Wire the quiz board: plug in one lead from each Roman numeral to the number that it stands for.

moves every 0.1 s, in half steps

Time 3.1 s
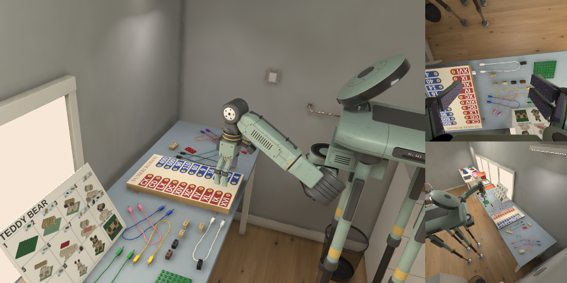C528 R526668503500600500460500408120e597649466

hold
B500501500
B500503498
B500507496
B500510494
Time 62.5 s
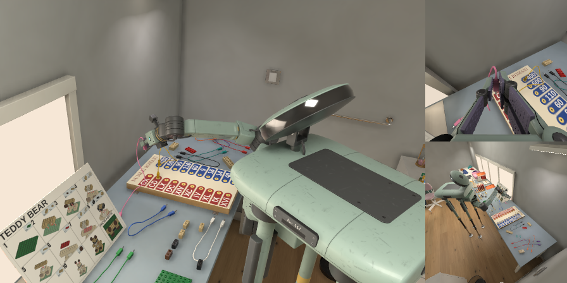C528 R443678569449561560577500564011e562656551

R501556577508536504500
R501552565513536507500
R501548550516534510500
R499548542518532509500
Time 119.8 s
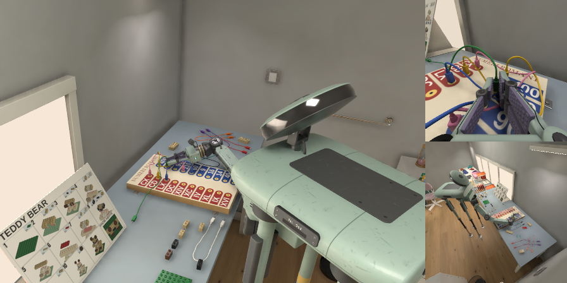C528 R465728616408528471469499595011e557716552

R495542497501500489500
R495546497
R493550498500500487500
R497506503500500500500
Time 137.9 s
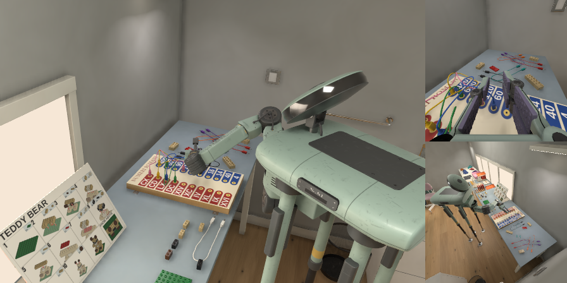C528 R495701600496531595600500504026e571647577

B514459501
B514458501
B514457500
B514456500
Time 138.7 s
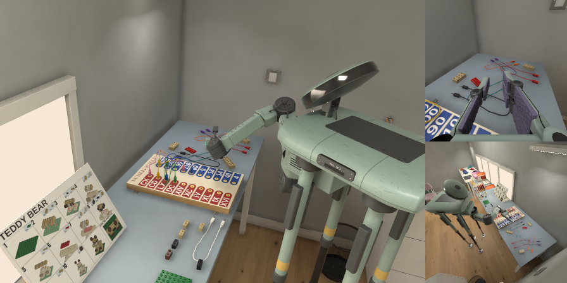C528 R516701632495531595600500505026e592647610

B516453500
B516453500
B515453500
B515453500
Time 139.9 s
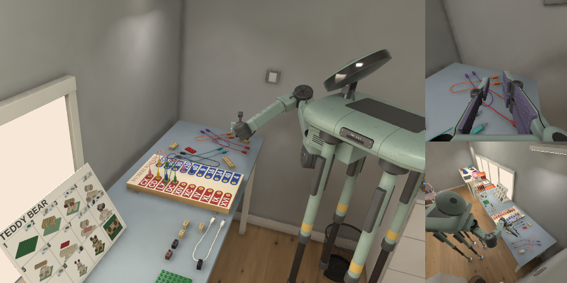C528 R548701681495531595600500505026e625647658

B511467500
B510469500
B509471500
B509473500
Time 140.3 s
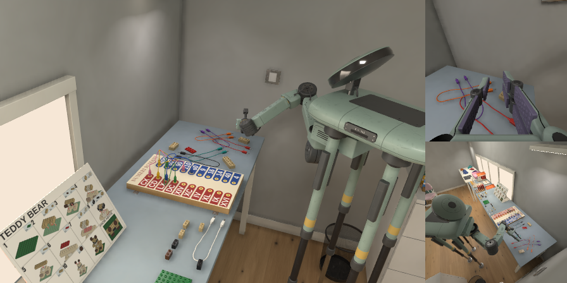C528 R556701692495531595600500505026e632647670

B508476500
B507479500
B506481500
B505485500
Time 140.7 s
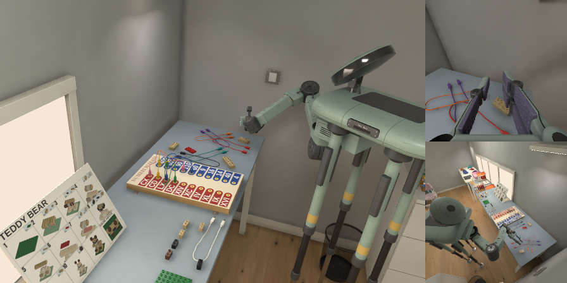C528 R561701700495531595600500505026e638647678

B504488500
B503491500
B502493500
B502496500
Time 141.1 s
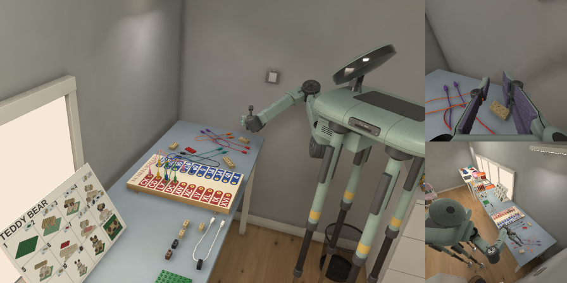C528 R563701703495531595600500505026e640647682

hold
hold
hold
hold
hold
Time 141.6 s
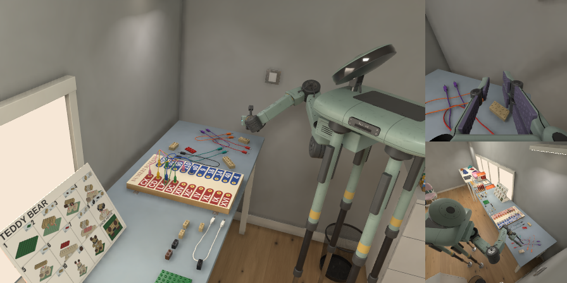C528 R563701703495531595600500505026e640647683

hold
R500500500498496501500
R500500500496486499500
R499500498491476499500e559508502
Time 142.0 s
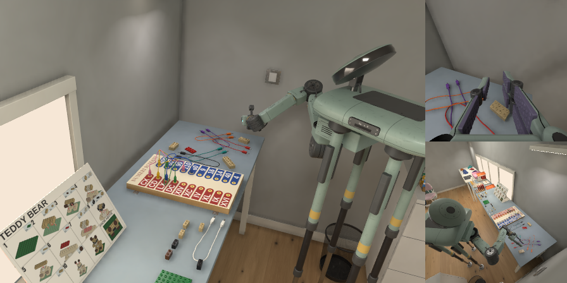C528 R563701703489533594599500511026e643646682

R497498497489468499500e583524505
R494498495489464497500e592540507
R489498493488462495500e591546503
R482496491488462495500
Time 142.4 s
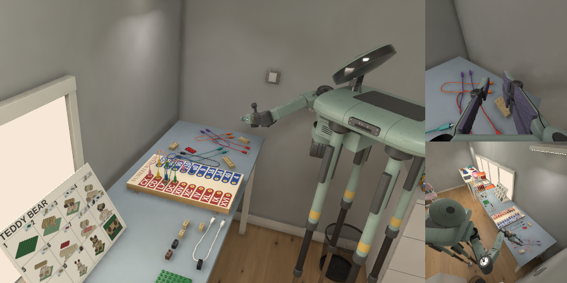C528 R561701702467542585593500536026e661653683

R480498489488460495500
R478498490488460495500
R478498490490462495500
R476500489489462493500
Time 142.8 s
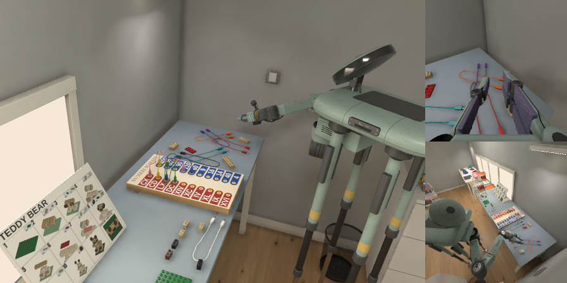C528 R557700700450549571582500558026e674656680

R476500489489462491500
R476498489489462491500
R476498491491460490500e525516494
R476498491493462490500e517522501
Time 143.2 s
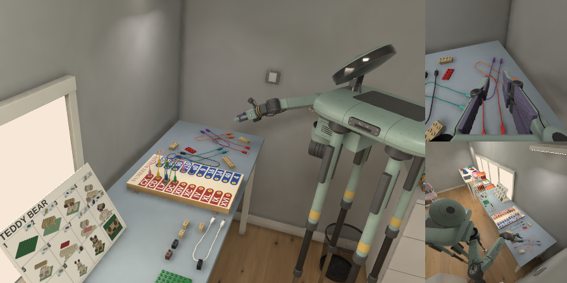C528 R551700698435558548560500580026e681657678

R474500491493460490500e506508500
R474500489493462490500
R474498489495462489500
R474498489496462489500
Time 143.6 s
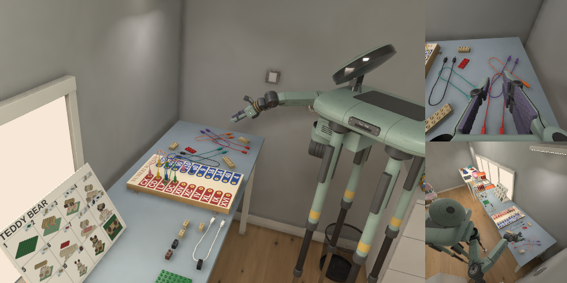C528 R546700695429566527535500594026e680657678

R474498489496460489500
R474498489496462489500
R474500489498462488500
R472500490500462487500
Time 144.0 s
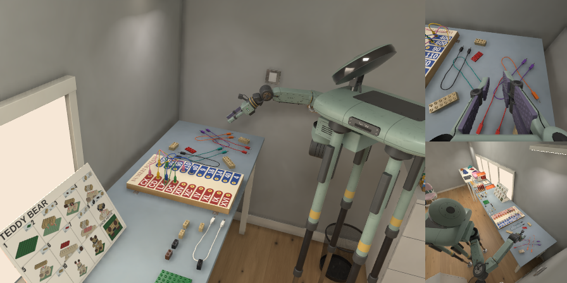C528 R540699693431572505508500600026e674662682

R471498488500462487500
R471498488500460485500
R471500488502460487500
R470500491505462488500
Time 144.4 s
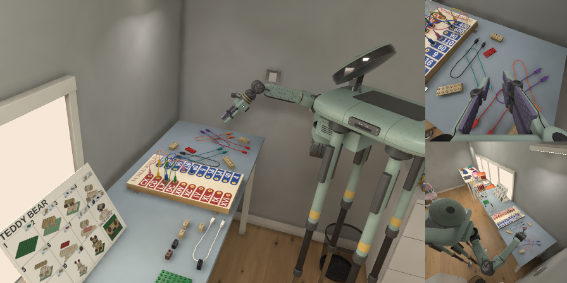C528 R534699691439578487479500598026e661667687

R469498489505464488500
R471498488505462488500
R471500488505462488500
R469500489507462487500
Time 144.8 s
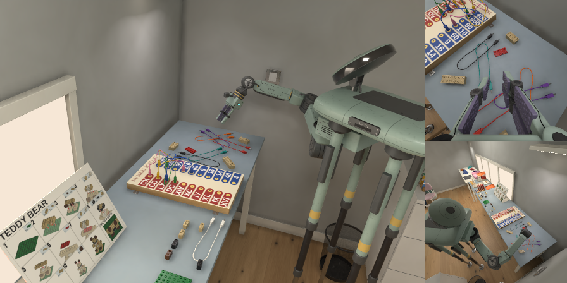C528 R528699689452584474453501588026e646668689

R469500487507464489500
R469498487507462489500
R471500486509462489500
R472500486510466491500
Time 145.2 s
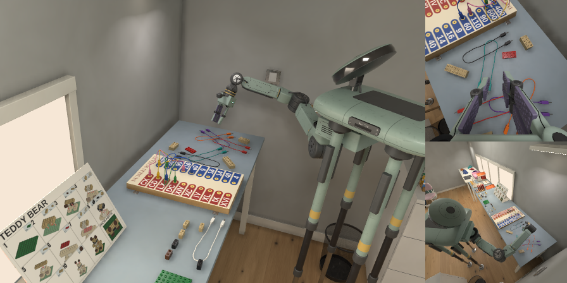C528 R521699686467589468431501572026e629666688

R482498491507478496500
R493498498
hold
hold
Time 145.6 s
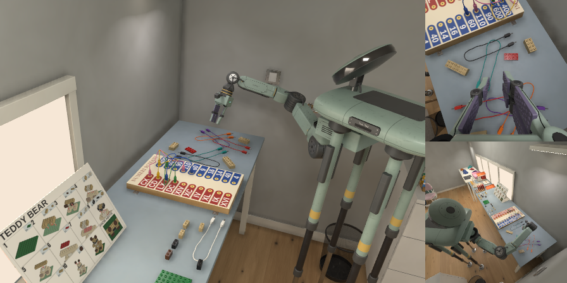C528 R520698685470590467426500567026e624665687

R487500493503486497500
R476500489508470493500
R467500483512462492500
R468500485512462492500
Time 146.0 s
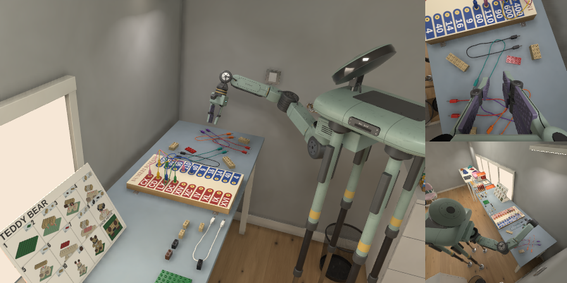C528 R515698683481593468414500551026e614664684

R470498484511462495500
R470500484513462494500
R472500484513462496500
R471498482514462498500
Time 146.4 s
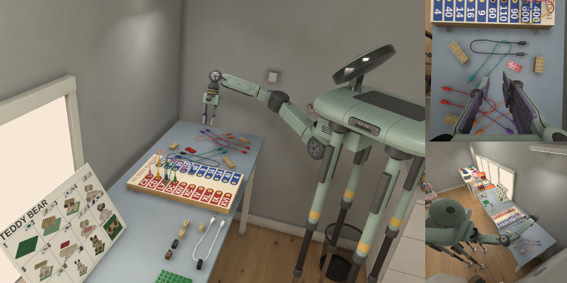C528 R509698679493596472403500524026e599662677

R472500484514462498500
R472500484514462498500
R471500482513462500500
R472500484513462500500
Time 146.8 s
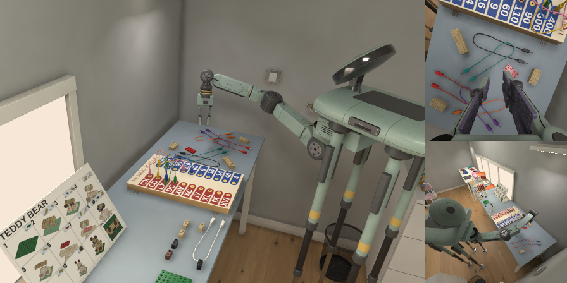C528 R503698676501598481400500496026e588661669

R472500486513464502500
R472500484513464502500
R472500484514462504500
R474500483514462504500
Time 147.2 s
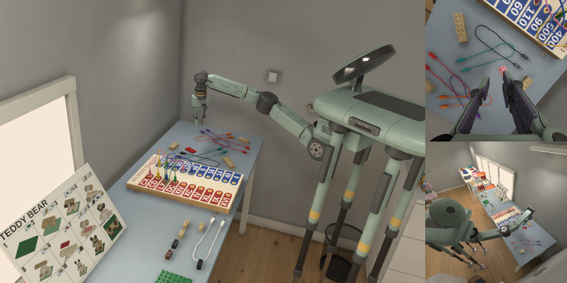C528 R497698672503600491405500469026e581660662

R473500481512462505500
R474500483512464505500
R474500485513464507500
R474498483511462509500
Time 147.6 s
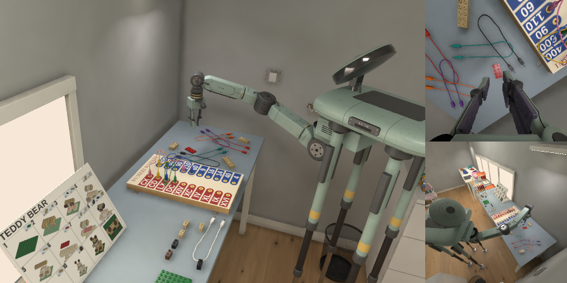C528 R491698669500600500417500444026e578659658

R474498483509462510500
R474500483509462510500
R474510483509460510500
R474520485509462510500
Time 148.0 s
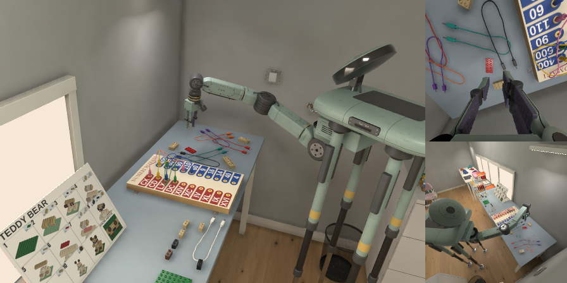C528 R486699665493600506436500423026e578658658

R477540488507464510500
R479558488507462510500
R484576490505462511500
R487584492504462513500
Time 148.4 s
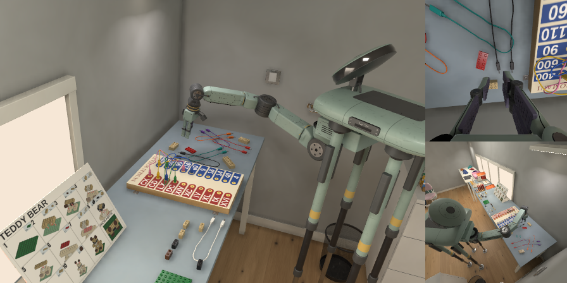C528 R481712663483598508460500409026e580664663

R492580496504464513500
R497570497504468511500
R499554498500480508500
R500536500499490504500
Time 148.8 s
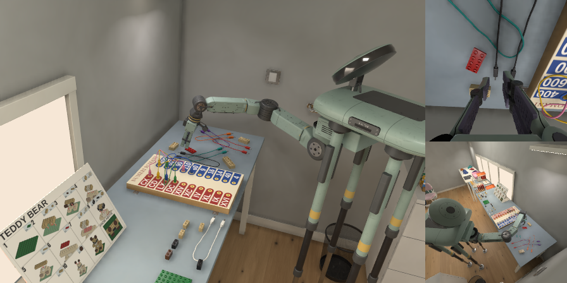C528 R481726662475597505478500402026e585672670

R500520500
R500508500
hold
hold
hold
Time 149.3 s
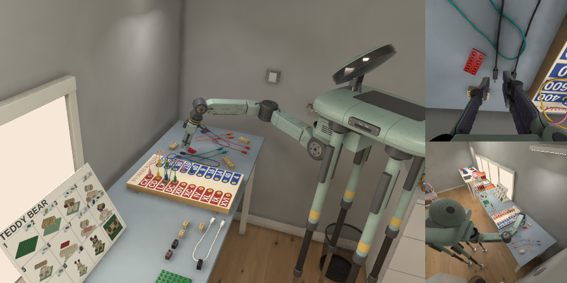C528 R481728662474597505479500402026e586674670

R501524502500506500500
R501546504502512499500
R501550502501510497500
R500534500
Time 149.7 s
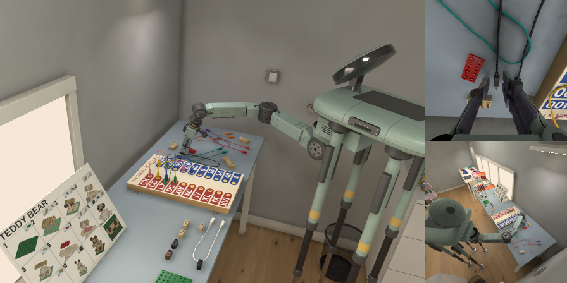C528 R481735663476597507473500404026e585676670

R500520500
R500512500
hold
hold
